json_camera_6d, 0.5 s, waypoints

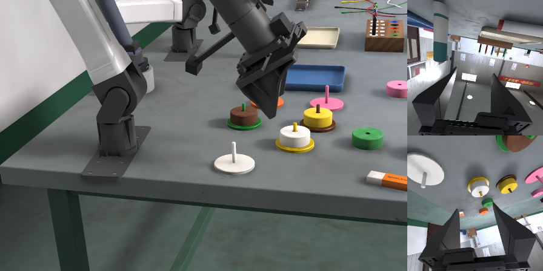R 111 -56 989, 60 75 28, 27 -51 81, 72. L 153 -322 1531, 94 28 -21, 32 -42 85, 75. Camera 443, -5 -91 -41
{"right": {"position": [0.111, -0.056, 0.989], "rotation": [-0.757, 0.410, 0.508, 0.269, -0.514, 0.815], "gripper": 0.072}, "left": {"position": [0.153, -0.322, 1.531], "rotation": [-0.156, 0.864, 0.479, 0.317, -0.416, 0.853], "gripper": 0.075}}

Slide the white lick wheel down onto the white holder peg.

{"right": {"position": [0.145, -0.047, 1.003], "rotation": [-0.862, 0.357, 0.360, 0.215, -0.385, 0.898], "gripper": 0.072}, "left": {"position": [0.153, -0.322, 1.531], "rotation": [-0.156, 0.864, 0.479, 0.317, -0.416, 0.853], "gripper": 0.075}}
